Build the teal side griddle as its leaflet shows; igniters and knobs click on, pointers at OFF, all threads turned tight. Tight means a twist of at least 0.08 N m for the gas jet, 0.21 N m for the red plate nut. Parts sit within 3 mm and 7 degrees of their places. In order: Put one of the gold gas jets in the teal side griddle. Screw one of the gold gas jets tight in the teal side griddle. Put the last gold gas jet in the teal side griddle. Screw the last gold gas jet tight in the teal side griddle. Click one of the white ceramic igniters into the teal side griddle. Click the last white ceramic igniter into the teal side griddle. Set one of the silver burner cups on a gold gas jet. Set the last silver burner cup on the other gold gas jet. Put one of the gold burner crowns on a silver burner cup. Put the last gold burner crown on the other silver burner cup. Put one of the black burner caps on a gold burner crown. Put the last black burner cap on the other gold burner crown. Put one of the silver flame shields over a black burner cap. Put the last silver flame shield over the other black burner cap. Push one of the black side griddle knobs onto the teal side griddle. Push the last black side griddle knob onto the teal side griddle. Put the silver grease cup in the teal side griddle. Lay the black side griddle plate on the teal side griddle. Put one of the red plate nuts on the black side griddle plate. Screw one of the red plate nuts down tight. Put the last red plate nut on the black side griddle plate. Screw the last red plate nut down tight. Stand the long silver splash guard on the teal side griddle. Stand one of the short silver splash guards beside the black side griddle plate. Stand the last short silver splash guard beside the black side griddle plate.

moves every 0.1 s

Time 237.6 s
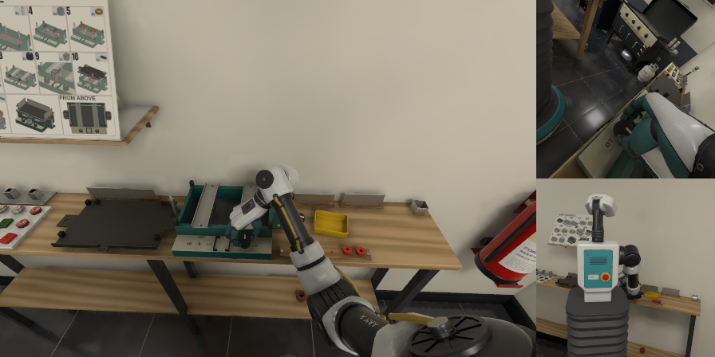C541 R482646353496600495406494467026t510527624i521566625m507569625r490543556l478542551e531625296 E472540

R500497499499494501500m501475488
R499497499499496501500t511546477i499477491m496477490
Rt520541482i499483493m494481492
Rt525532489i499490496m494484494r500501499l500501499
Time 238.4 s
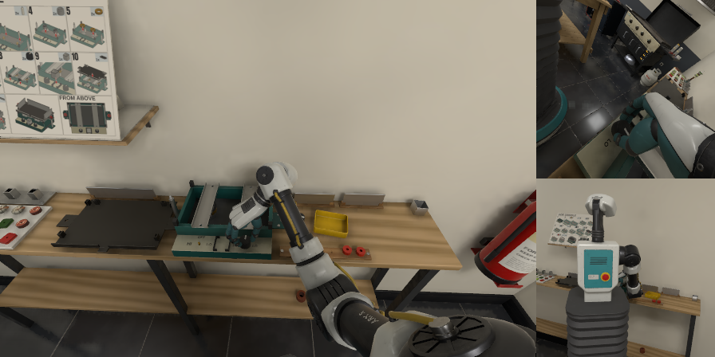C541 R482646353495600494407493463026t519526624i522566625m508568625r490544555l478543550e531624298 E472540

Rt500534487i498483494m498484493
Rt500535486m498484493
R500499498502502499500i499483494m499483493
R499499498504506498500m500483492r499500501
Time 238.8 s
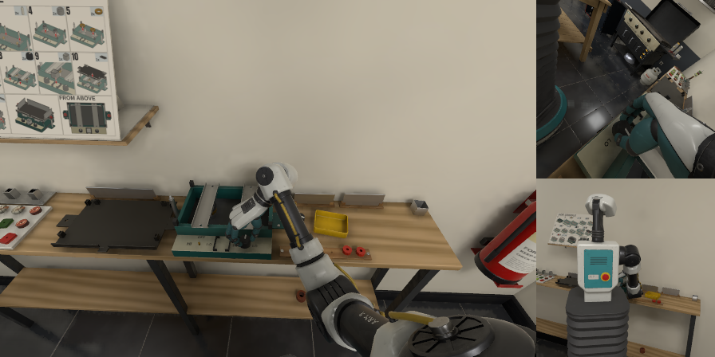C541 R482646353496600495407494465025t517527624i523565625m506568625r490543555l478542550e531624297 E472540

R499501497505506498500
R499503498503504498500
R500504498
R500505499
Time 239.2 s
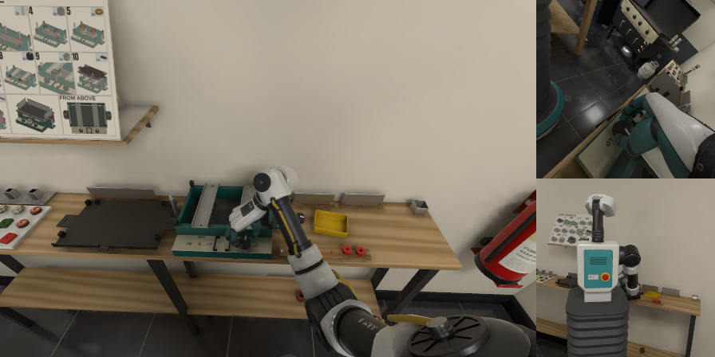C541 R482648353498600499405498470025t516527624i524565625m507568625r489543556l478542550e530626294 E472540

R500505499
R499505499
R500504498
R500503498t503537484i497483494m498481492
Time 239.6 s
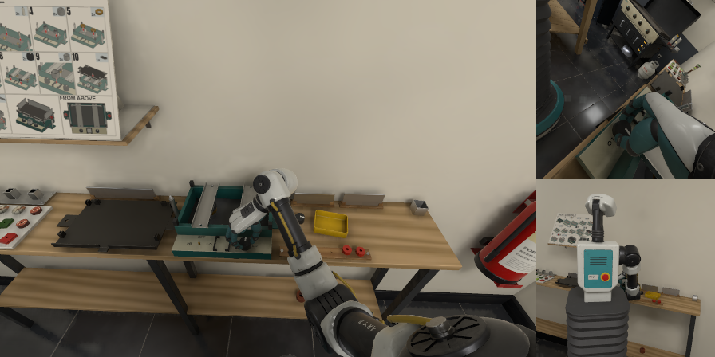C541 R481649353498600499405497470025t516527624i524565625m507568625r489543556l478542550e530626294 E472540

R500503499t504541480i497480492m498479490
R499499499t505547475i497477490m498475488
hold
hold
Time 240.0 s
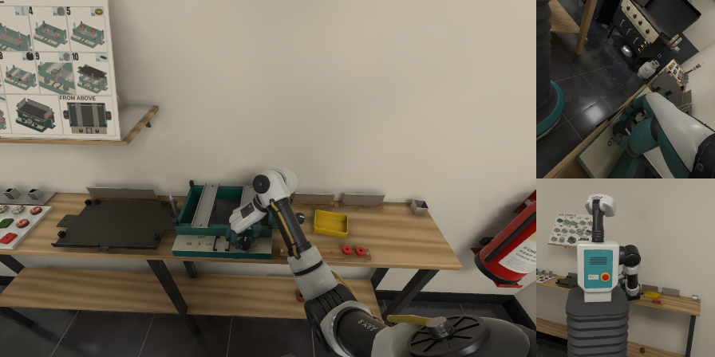C541 R481649353498600499405498470024t515527624i523565624m507568625r489543556l478542550e530626294 E472540

Ri497477491
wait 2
R500502499
R500506498
R501509497
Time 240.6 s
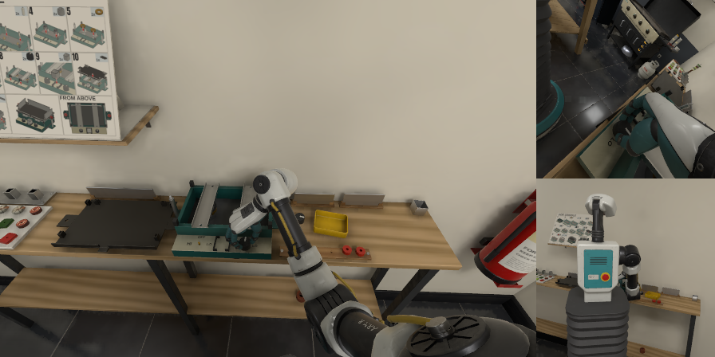C541 R481649353498600499405498470024t515527624i523565625m507568625r489543556l478542550e530626294 E472540

R501512497
R501515497t506547474m498476489
R502518496
hold
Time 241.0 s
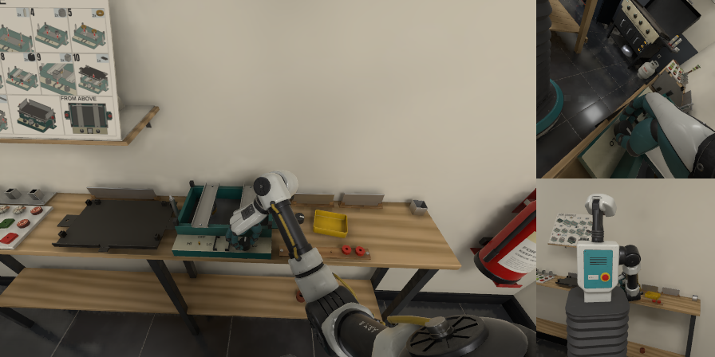C541 R482650353497600501405497469023t514528624i523564624m502569624r489543556l478542550e530627294 E472540

hold
hold
R500508499
R500501499t506536484i498484494m504480492
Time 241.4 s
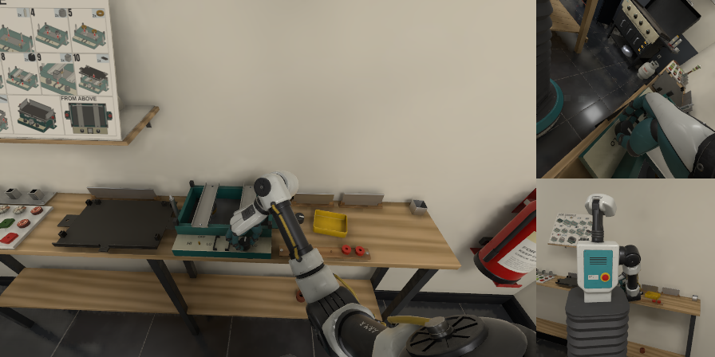C541 R482650353497600501405497469022t513529623i523563624m501569624r489543556l478542550e531627294 E472540

R499500499t502513496i499495498m502493498
Rt500498500i500502500m499500500
Rt499497500i500503500m498502500
R500500498500500500500t500496500i500504500m499504500
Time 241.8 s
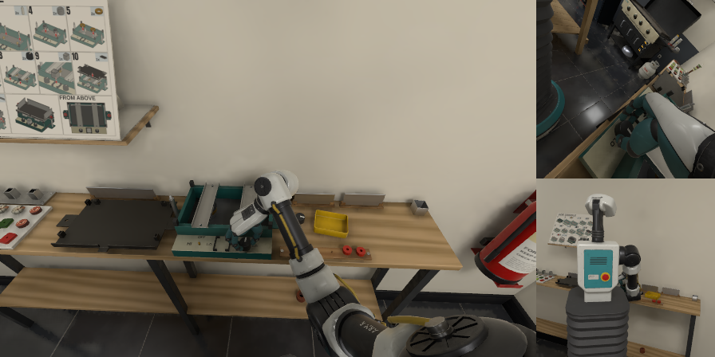C541 R482650352498600499405498469028t514526623i523566624m500571625r489543556l478542550e531627293 E472540

Rt501488500i500512500m502512500r500498503l501498502
Rt501488501i500510501m504511501r500498506l501498505
Rt501494501i501506501m504504501r501498506l501499504
Rm504497500r500500502l501499506
